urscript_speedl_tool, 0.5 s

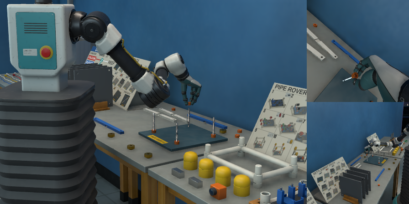R 168 479 2105, 0 100 0, 79 0 61, 13, tips 15 31 125, 24 61 125, 6 56 126, -10 43 56, -22 42 51. Base. Camera 615, 0 22 98, 100 0 0

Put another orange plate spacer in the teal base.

speedl(in_tool([0.000, 0.000, 0.085, 0.00, 0.00, 0.00]), a=5)
rq_move(255)
set_thumb([0.000, 0.000, 0.000])
set_index([0.000, 0.000, 0.000])
set_middle([0.000, 0.000, 0.000])
set_ring([0.000, 0.000, 0.000])
set_little([0.000, 0.000, 0.000])
set_base([0.000, 0.000, 0.000])
